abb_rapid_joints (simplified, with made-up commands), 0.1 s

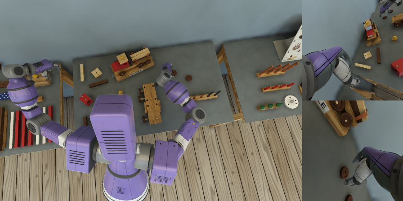R joints 87 34 -69 92 21 -75 21, 643 -177 57, 23 -51 -83, 91 41 0, 41, tips 15 8 125, 15 86 126, 6 43 75, -10 40 66. L joints 56 71 13 80 86 -98 -35, 444 520 237, 0 0 -100, -88 47 0, 38, tips 15 -10 124, 15 -82 125, 7 -43 74, -10 -40 66. Torso joints 428. Base. Camera 127 -119 1181, 24 4 -97, 15 -99 0
T_ROB_R: MoveAbsJ [87.2,33.8,-68.6,91.6,21.4,-74.6,21.1], v10, fine, tool0;
T_ROB_R: g_MoveTo 41.1;
T_ROB_R: Set_thumb [15.3,8.4,124.8];
T_ROB_R: Set_index [15.2,85.5,125.8];
T_ROB_R: Set_middle [6.2,43.5,74.6];
T_ROB_R: Set_ring [-10.1,40.1,66.0];
T_ROB_L: MoveAbsJ [55.7,70.8,12.6,80.1,86.1,-98.0,-34.9], v10, fine, tool0;
T_ROB_L: g_MoveTo 37.5;
T_ROB_L: Set_thumb [15.2,-10.2,124.3];
T_ROB_L: Set_index [14.6,-82.2,125.2];
T_ROB_L: Set_middle [6.5,-43.2,73.7];
T_ROB_L: Set_ring [-9.9,-40.1,66.1];
Set_torso [427.5];
Set_base [0.0,0.0,0.0];

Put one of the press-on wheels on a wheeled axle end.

T_ROB_R: MoveAbsJ [87.0,32.3,-69.2,89.9,20.0,-74.3,21.2], v100, fine, tool0;
T_ROB_R: g_MoveTo 41.2;
T_ROB_R: Set_thumb [15.3,8.1,124.8];
T_ROB_R: Set_index [15.2,85.7,125.8];
T_ROB_R: Set_middle [6.2,43.5,74.7];
T_ROB_R: Set_ring [-10.1,40.0,65.3];
T_ROB_L: MoveAbsJ [55.7,70.8,12.7,80.1,86.2,-98.0,-35.0], v10, fine, tool0;
T_ROB_L: g_MoveTo 37.7;
T_ROB_L: Set_thumb [15.1,-10.3,124.3];
T_ROB_L: Set_index [14.7,-82.4,125.2];
T_ROB_L: Set_middle [6.5,-43.2,73.8];
T_ROB_L: Set_ring [-9.9,-40.1,65.6];
Set_base [0.0,-0.3,0.0];
